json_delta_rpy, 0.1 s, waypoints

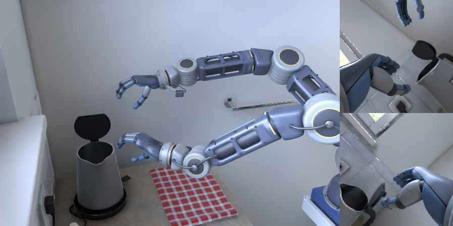R 809 -502 364, 65 3 -76, 76 -3 65, 50, tips 13 8 105, 18 71 105, 3 71 105, -10 71 103. L 835 -352 271, 65 -48 -59, -47 35 -81, 45, tips 12 -10 104, 17 -68 105, 3 -68 105, -10 -69 102. Camera 937 435 780, -25 -86 -44, -96 27 0

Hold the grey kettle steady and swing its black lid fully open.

{"done": true}
